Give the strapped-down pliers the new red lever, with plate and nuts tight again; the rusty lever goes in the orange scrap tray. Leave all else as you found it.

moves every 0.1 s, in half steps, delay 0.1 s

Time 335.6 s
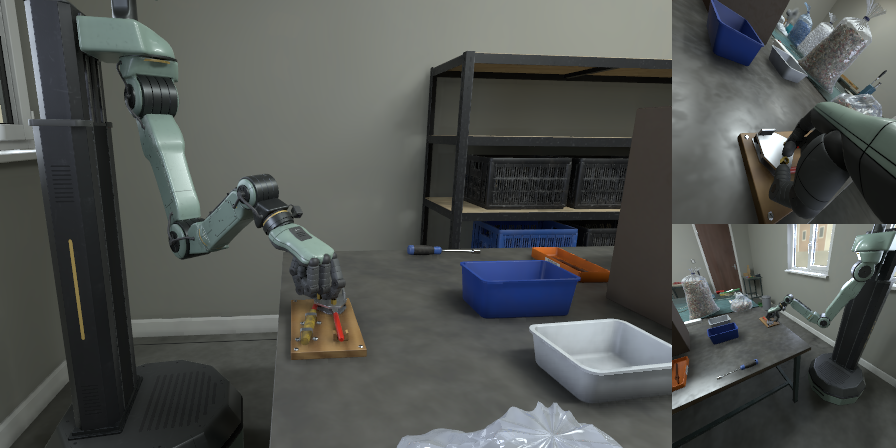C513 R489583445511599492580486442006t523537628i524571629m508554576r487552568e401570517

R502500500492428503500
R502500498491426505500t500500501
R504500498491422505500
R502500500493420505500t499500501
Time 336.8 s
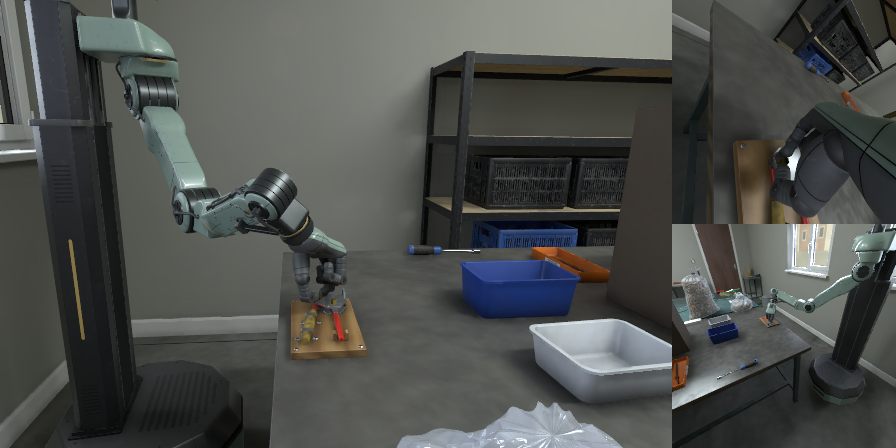C513 R490583445512599492557500582005t522539629i524571629m508554576r487552568e417544487

R500500500500500500500t500501500m500499507r500498506
Rm500498509r500497508
Rt500502500i500499501m500500509r500499508
R500500500500502500500t500505500i500496501r500499506
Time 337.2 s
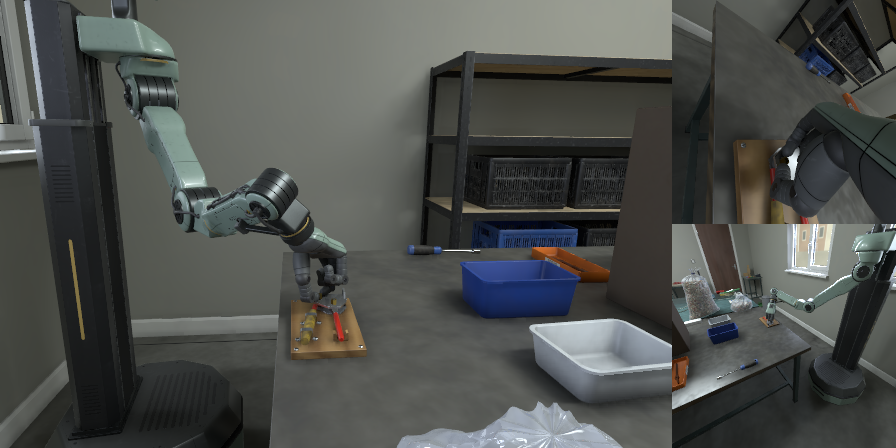C513 R490583445512599492557500582004t522539629i524572630m508552583r487549574e418544487

Rt500505500
R500502500500504500500t500500499i500500499
R500502500502508500500t501503497i501497497m500500499r500500499
R500502500504526498500t501508495i501493495m500500496r500500496
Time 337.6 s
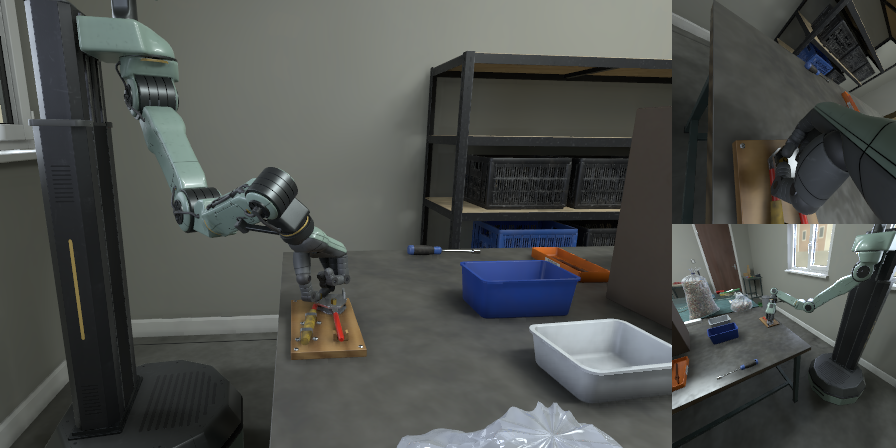C513 R490582445512599492559500581000t522542629i524570631m508552589r487548580e417545487

R500500500505546495500t502514493i503488494
R498500500507566493500i502489495m500500496r500500496
R498500500509580493500t502514494i502488494m500500496r500500497
R496500500509582493500t502514493i502487493m500500496r500500497
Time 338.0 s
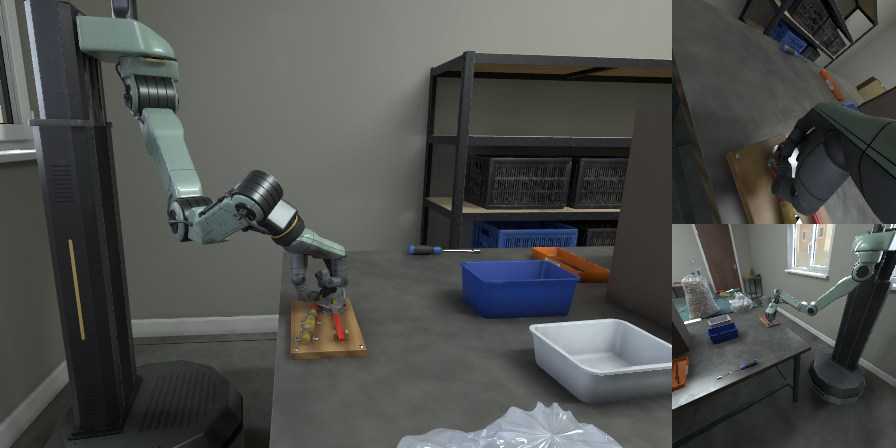C513 R490583445512599492577496564000t522544627i526568629m508553586r487548576e411553493

R498500502509580493500t502515493i503486492m500500496r500500497
R498500502509578493500t501513494i501487493m500500496r500501497
R498500502507576493500t502511495i496490494m500500496r500501497
R500500502507572493500t503510495i495491495m500500497r500501497
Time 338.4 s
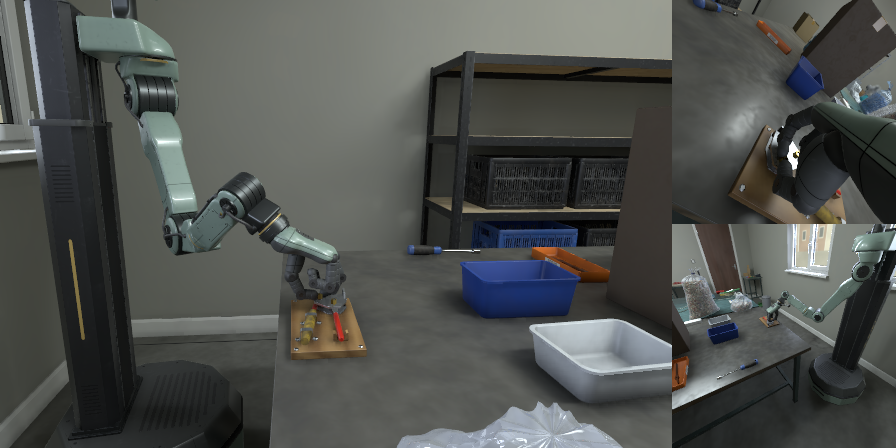C513 R489583445512599493599488499000t521545628i531567630m508553580r487549572e403564505

R500500500507570493500t503508496i500492495m500501497r500501497
R498502500507568495500t503507497i501493496
R498502500507568495500t503506497i501494497m500501499r500502499
R498502500507566495500i501495497r499502499
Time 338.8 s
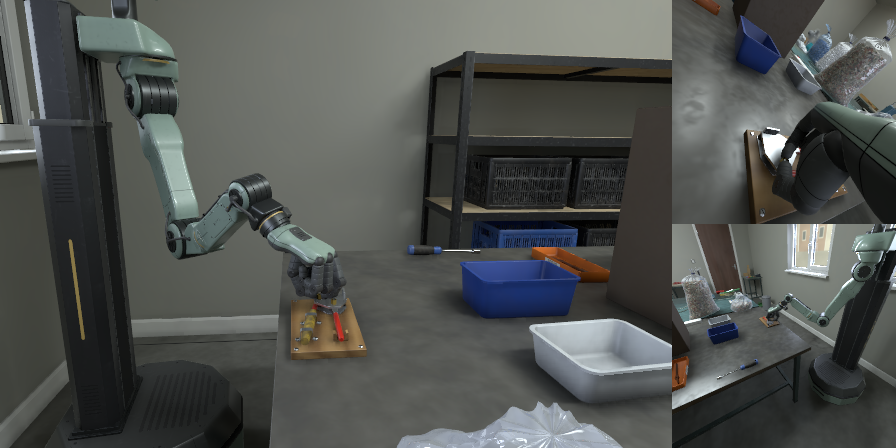C513 R489583445512599492587485453000t522544628i525568630m508553576r487550569e400570516

R498502500507566495500
R498502500507568495500i501494497
R498500502507570495500t501507497i501493496
R500500502507572495500t501508497
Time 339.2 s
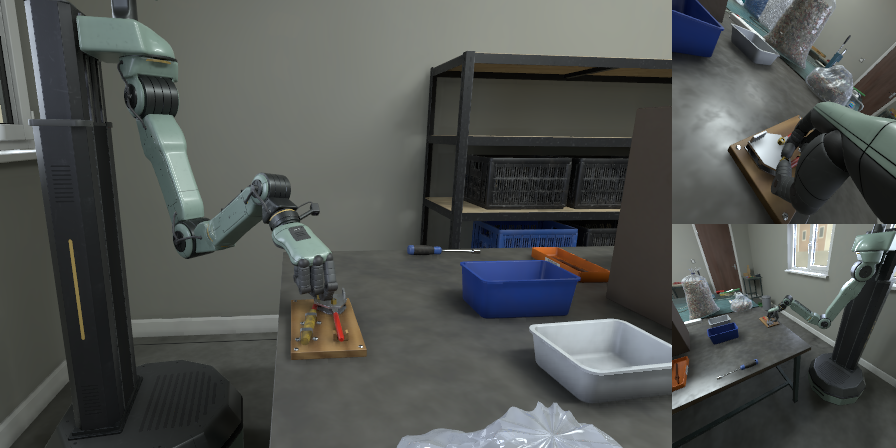C513 R488583445512599492546487412000t523544628i525568630m508554576r486552567e403570521

R500500502507574495500
R498500502509574493500
R498500502509578493500
R500500502511582495500
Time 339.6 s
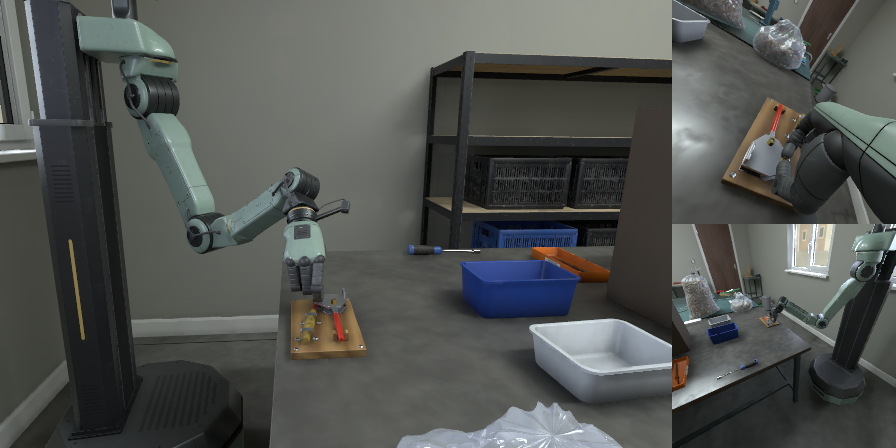C513 R488583446513599492491493401000t523544628i525568630m508554576r486552567e413566521

R500500502511578495500
R500500502506550497500
hold
hold
